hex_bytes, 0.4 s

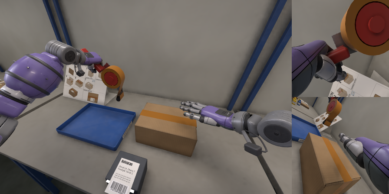R 201 340 319, -23 92 32, -54 -39 75, 28, tips 55 104 74, 26 140 101, 4 154 102, -18 145 97. L -272 208 608, -28 76 59, -65 30 -70, 0, tips 17 -39 124, 20 -40 100, 5 -37 67, -9 -33 63. Base. Head 23 32. Camera 518, 0 53 85, 100 0 0

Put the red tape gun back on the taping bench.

800800800800800800B4E8008008007FF8347CC800800800800800800800800800800800800FFF800800800800800800800800800800800800896AAA81A800800
